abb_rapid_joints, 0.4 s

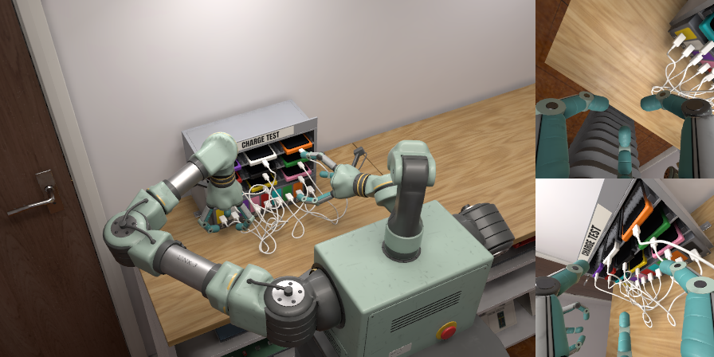R joints 25 22 -26 140 45 -89 -132, 515 -80 209, 84 46 -28, -24 -13 -96, 110, tips 0 -63 147, 54 31 147, -55 31 147. L joints 90 40 -79 110 138 -126 -87, 464 180 188, 0 0 -100, 93 -37 0, 48, tips 0 32 133, 27 -16 133, -28 -16 133. Torso joints 392. Base. Camera -544 495 1253, 69 -30 -66, -42 -91 -3
T_ROB_R: MoveAbsJ [25.1,22.3,-25.7,140.2,45.0,-89.1,-132.4], vmax, fine, tool0;
T_ROB_R: g_MoveTo 109.8;
T_ROB_R: Set_thumb [0.0,-63.4,146.7];
T_ROB_R: Set_index [54.0,31.2,147.0];
T_ROB_R: Set_middle [-54.7,31.3,146.8];
T_ROB_L: MoveAbsJ [90.2,39.7,-78.7,109.7,138.1,-125.7,-86.9], vmax, fine, tool0;
T_ROB_L: g_MoveTo 47.6;
T_ROB_L: Set_thumb [0.0,31.8,132.6];
T_ROB_L: Set_index [27.5,-16.1,132.9];
T_ROB_L: Set_middle [-27.5,-15.8,132.7];
Set_torso [392.0];
Set_base [0.0,0.0,0.0];

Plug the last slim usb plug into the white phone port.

T_ROB_R: MoveAbsJ [24.7,23.9,-25.2,140.3,46.3,-87.3,-133.2], vmax, fine, tool0;
T_ROB_R: g_MoveTo 110.4;
T_ROB_R: Set_thumb [0.0,-62.8,146.0];
T_ROB_R: Set_index [54.3,31.3,147.0];
T_ROB_R: Set_middle [-54.9,31.5,146.8];
T_ROB_L: MoveAbsJ [90.2,39.7,-78.8,109.6,138.1,-125.7,-86.9], vmax, fine, tool0;
T_ROB_L: Set_thumb [0.0,32.1,132.2];
T_ROB_L: Set_index [27.9,-15.3,132.8];
T_ROB_L: Set_middle [-27.6,-15.9,132.6];
Set_base [0.1,0.1,0.0];
